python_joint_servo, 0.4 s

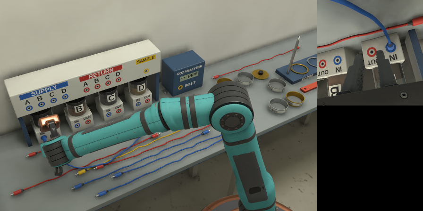R joints -68 14 101 -59 57 98, 496 664 69, 78 2 -63, -2 100 1, 21. Camera -466 633 1056, 69 -27 -67, -36 -93 1
arm.servo_j([-1.194, 0.250, 1.761, -1.027, 0.994, 1.713])
arm.gripper.move(0.021)

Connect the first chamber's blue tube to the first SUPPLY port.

arm.servo_j([-1.145, 0.170, 1.824, -0.850, 1.185, 1.805])
